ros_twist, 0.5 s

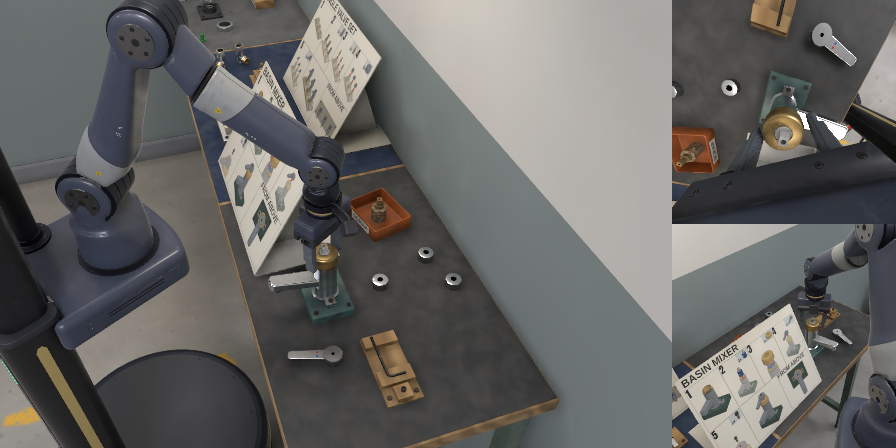R 306 -353 1011, 0 0 -100, -100 -10 0, 64. Base. Camera -256 -941 1870, 51 51 -69, 70 -72 -1

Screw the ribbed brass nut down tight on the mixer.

twist: {linear: {x: 0.000, y: 0.000, z: 0.000}, angular: {x: -0.01, y: -0.01, z: 0.41}}
gripper: {position: 0.043}
cmd_vel: {linear: {x: 0.000, y: 0.000}, angular: {z: 0.000}}
